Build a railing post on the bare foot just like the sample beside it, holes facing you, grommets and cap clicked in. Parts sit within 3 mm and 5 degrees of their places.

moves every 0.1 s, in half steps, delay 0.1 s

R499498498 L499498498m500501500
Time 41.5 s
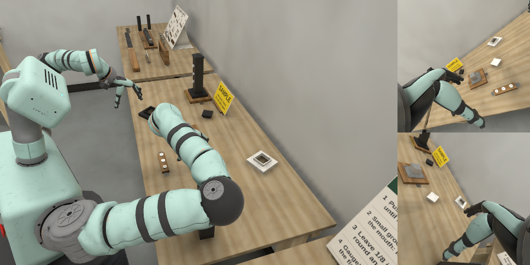C538 R498645413500600500577500563081t513490603i518589604m503590605e513601331 L437630466500600500423500437081t513510603i518411604m503410605e358605492

R508494487500504500500 L499506511t500495501i500505501m500505500
R526488469500512500500 L498518532500498500500
R543480451500520500500 L497534556500494500500i500505501m500505500
R557474436500526500500 L497546575500494500500t500495501i500503501m500501500
R567472426500530500500 L496554585502494499500t500488501i500507501m500503500
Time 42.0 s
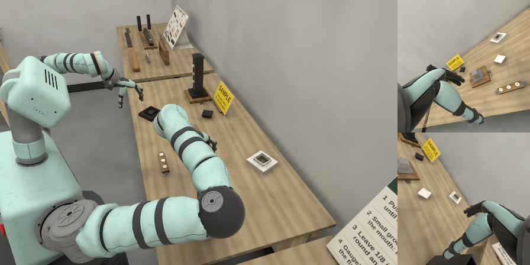C538 R505642405500600500584500554081t513490603i518589604m503590605e513601324 L437636476500600499424499435077t513505604i518416605m504416605e354609492

R570472423499532498500 L495556590502492499500t500496501i500502500m500501500
R569472421499532498500 L496556592502492499500t500493501i500504500m500504500
R569474421500532500500 L496556592502494499500t500506499i500496499m500501500
R571474420498532501500 L498558591502494499500m500499500
R571472420497532499500 L498558591502492499500m500499500
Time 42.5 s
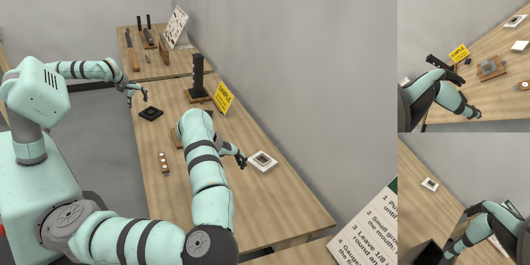C538 R525635385499600501596500527081t513490603i518589604m503590605e508600304 L436652501500600499428499430068t513500605i518420606m504419605e346616492

R569472426499530498500 L496558592502492499500m500499500
R565474429499528498500 L496556594502492499500
R554478441497524499500 L498556593502492499500
R539484458497518499500 L498558591502492499500
R521490474499512498500 L496558592502492499500
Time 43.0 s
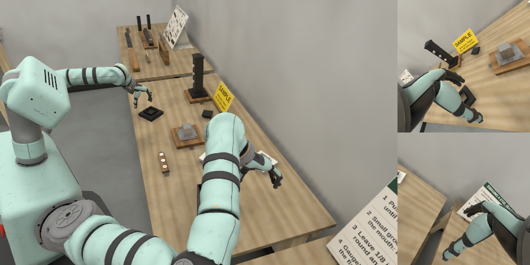C538 R542629366500600500600500502081t513490603i518589604m503590605e503600294 L436669527499600499433499425074t513504604i518417605m504417605e347625493

L496558592502492499500
L498556591503494497500
L498556591503494497500
R499496498 L499556589502492499500
L499552582503492501500
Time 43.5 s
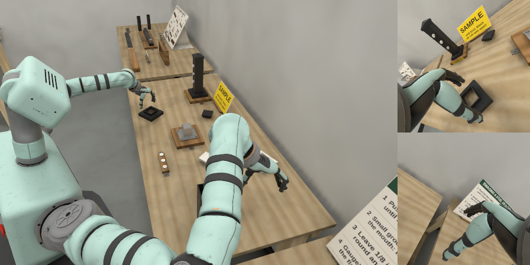C538 R543629364500600500600500499081t513490603i518589604m503590605e502600293 L435685553500600499438499421074t513504604i518417605m504417605e356637495

L499546561
L500540534504498499500
L500526513
L501508502502498499500
L499498498
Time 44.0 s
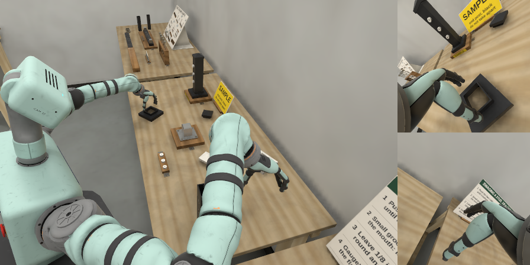C538 R544628364500600500600500499081t513490603i518589604m503590605e502600293 L435697565500600500441500419074t513504604i518417605m504417605e368645495

hold
hold
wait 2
R497496497 L499492496
hold
hold
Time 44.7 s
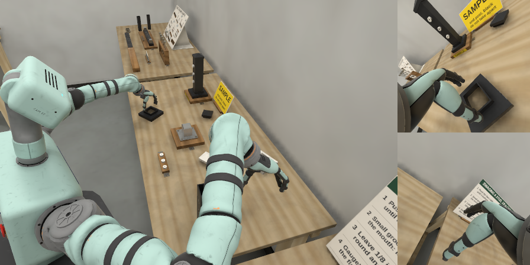C538 R544628364500600500600500499081t513490603i518589604m503590605e502600292 L435696564500600500441500419074t513504604i518417605m504417605e368645495

hold
L499512496
L499528496t500497500i500503500m500503500
R497496499 L497532499t500491500i500509500m500508500
L497526499t500488500i500512500m500512500
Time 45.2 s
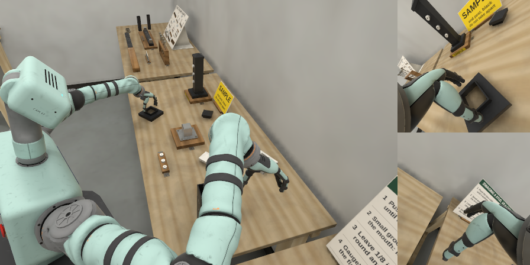C538 R543628364500600500600500499081t513490603i518589604m503590605e502600292 L435700564500600500441500419073t513504604i518418605m504418605e369646494

L499514496t500494500i500503500m500504500
L499502496t500494500i500504500m500502500
Lt501486500i500509500m500504500
Lt501478498i500515499m500508499
hold
Lt501478497i499515499m500509499
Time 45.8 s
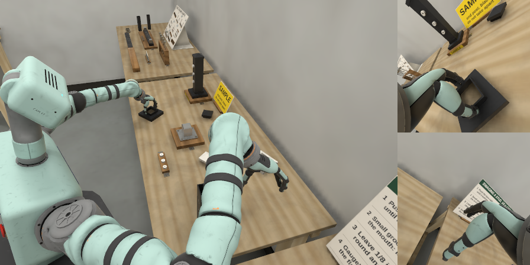C538 R543628364500600500600500499081t513490603i518589604m503590605e502600292 L435704564500600500441500419053t513493605i518428605m504427605e370648494

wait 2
L502474493t501478497
L510454486502504499500
L528444470502512499500
L545440452500518500500
L557440442498522501500
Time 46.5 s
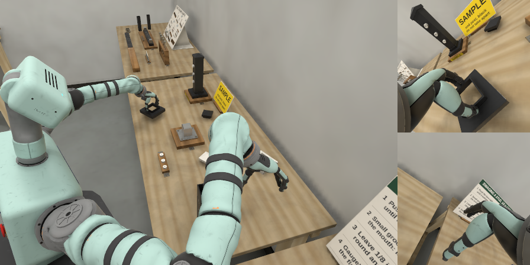C538 R543628364500600500600500499081t513490603i518589604m503590605e502600292 L440695560500600501436500423053t513493605i517428605m503427605e368645494

L560444439498524501500
L563450436499524498500e524482503
L565454435499524498500
L567460432500524500500
L568466432500524500500
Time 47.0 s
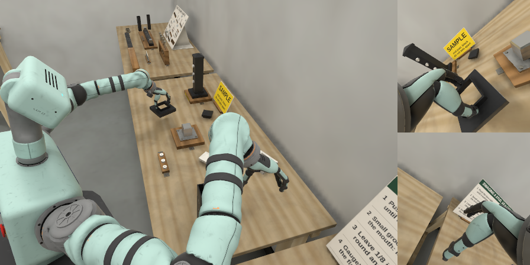C538 R543628364500600500600500499081t513490603i518589604m503590605e502600292 L457682543500600500421500439053t513493605i517428605m503427605e372640495

L568474432500524500500
L570482429498524501500
L571490427497524499500
L570496429499524498500
L565500435500524500500
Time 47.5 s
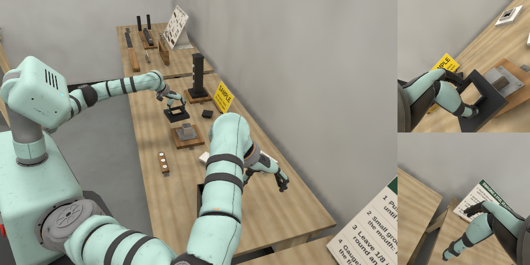C538 R543628364500600500600500499081t513490603i518589604m503590605e502600292 L477678524500600500409500459053t513493605i517428605m503427605e384640493

L555506442500520500500
L537514459499512498500
L517520480499506498500
L504514492
hold
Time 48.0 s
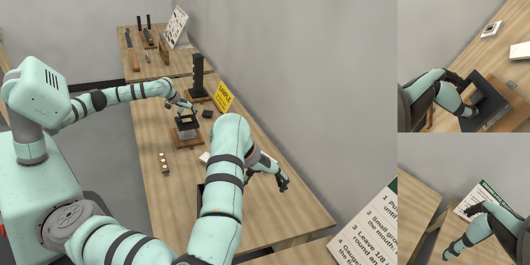C538 R544628364500600500600500499081t513490603i518589604m503590605e502600292 L489682513500600500404500471053t513493605i517428605m503427605e394643490

hold
hold
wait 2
L496496499
hold
hold
